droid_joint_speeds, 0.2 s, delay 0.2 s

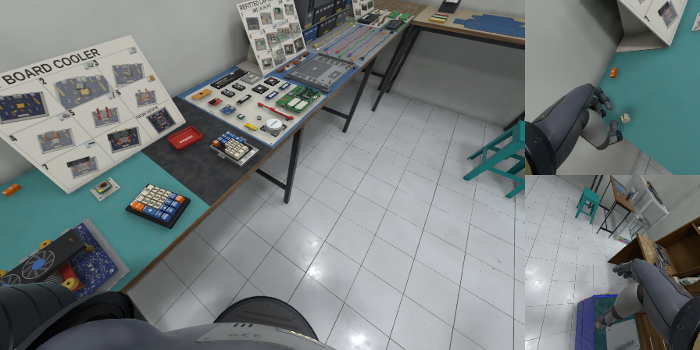R joints 88 146 -77 110 -99 66 -156, 109 -700 1007, 0 0 -100, 53 -85 0, 96, tips 15 -12 123, 21 106 124, 4 106 125, -13 107 122, -28 104 102. L joints 105 131 -98 86 95 -58 -26, 180 748 890, 0 0 -100, -92 -40 0, 12, tips 17 -28 106, 18 -65 107, 6 -44 74, -10 -40 66, -22 -39 59. Torso joints 632. Base. Camera 125 12 1337, 61 10 -78, 16 -99 0

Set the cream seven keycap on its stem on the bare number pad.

[0.00, 0.00, 0.00, 0.00, 0.00, 0.00, 0.00, 0.00, 0.000, 0.000, 0.000, 0.000, 0.000, 0.000, 0.000, 0.000, 0.000, 0.000, 0.000, 0.000, 0.000, 0.000, 0.000, 0.13, 0.04, -0.27, -0.03, 0.01, 0.19, -0.13, 0.92, 0.000, -0.021, -0.001, 0.000, 0.021, 0.000, 0.000, 0.000, 0.000, 0.000, 0.000, 0.000, 0.000, 0.000, 0.000, 0.000, 0.000, 0.000, 0.00]
